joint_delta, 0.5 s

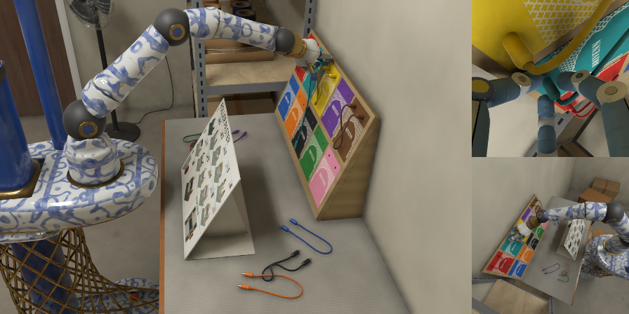R joints -17 44 -4 67 -114 -28 -2, 778 289 331, 64 57 -51, -75 62 -23, 20, tips 0 -17 145, 12 9 147, -21 6 148. Torso joints 585. Base. Camera 329 -1131 963, 10 81 -57, 99 -12 -1

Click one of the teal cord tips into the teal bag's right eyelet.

R258483331610662874477507t500491504i500500500m500500500 B500500500
